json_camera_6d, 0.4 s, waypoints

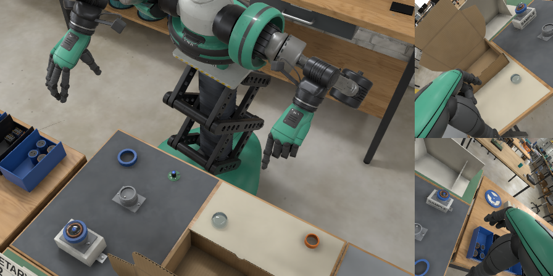R -316 -134 1125, 0 62 79, -63 61 -48, 96, tips 15 -12 123, 21 106 124, 4 106 125, -13 107 122, -28 104 102. L 175 30 1119, 0 62 79, 63 -61 48, 72, tips 15 12 123, 15 -105 124, 6 -44 75, -10 -40 67, -21 -39 62. Base. Camera 2017, 0 -62 -78
{"right": {"position": [-0.316, -0.134, 1.125], "rotation": [0.777, 0.497, -0.387, -0.630, 0.609, -0.482], "gripper": 0.096, "thumb": [0.015, -0.012, 0.123], "index": [0.021, 0.106, 0.124], "middle": [0.004, 0.106, 0.125], "ring": [-0.013, 0.107, 0.122], "little": [-0.028, 0.104, 0.102]}, "left": {"position": [0.175, 0.030, 1.119], "rotation": [-0.776, -0.498, 0.387, 0.631, -0.608, 0.482], "gripper": 0.072, "thumb": [0.015, 0.012, 0.123], "index": [0.015, -0.105, 0.124], "middle": [0.006, -0.044, 0.075], "ring": [-0.010, -0.040, 0.067], "little": [-0.021, -0.039, 0.062]}, "base": [0.000, 0.000, 0.000]}

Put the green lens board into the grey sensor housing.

{"right": {"position": [-0.321, -0.134, 1.127], "rotation": [0.777, 0.493, -0.392, -0.630, 0.610, -0.481], "gripper": 0.096, "thumb": [0.015, -0.012, 0.123], "index": [0.021, 0.106, 0.124], "middle": [0.004, 0.106, 0.125], "ring": [-0.013, 0.107, 0.122], "little": [-0.028, 0.104, 0.102]}, "left": {"position": [0.169, 0.028, 1.118], "rotation": [-0.776, -0.495, 0.391, 0.631, -0.610, 0.480], "gripper": 0.072, "thumb": [0.015, 0.012, 0.123], "index": [0.016, -0.106, 0.124], "middle": [0.007, -0.043, 0.075], "ring": [-0.010, -0.040, 0.066], "little": [-0.021, -0.039, 0.060]}, "base": [0.030, -0.075, 0.002]}
